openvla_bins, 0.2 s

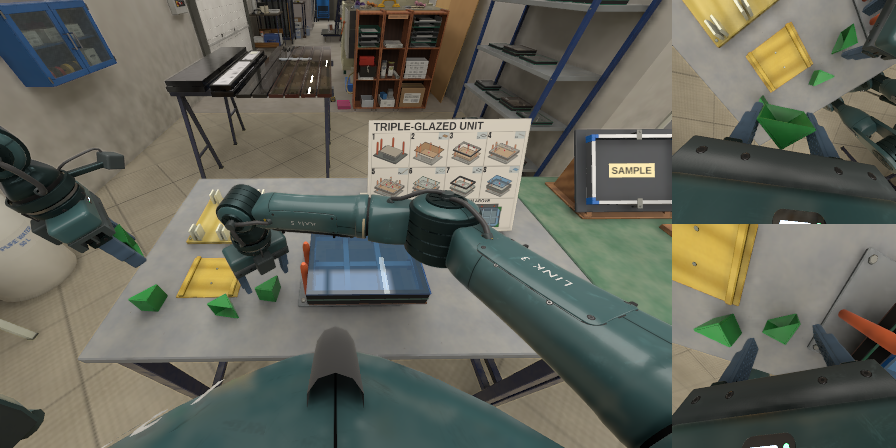R -156 119 543, -2 69 72, 80 -42 43, 78. L -365 44 430, 13 61 79, 70 51 -50, 58. Base. Head 0 45. Camera 549, 0 -71 -71

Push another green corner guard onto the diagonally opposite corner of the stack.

128 128 128 128 128 128 180 128 128 128 128 128 128 104 128 128 128 128 128
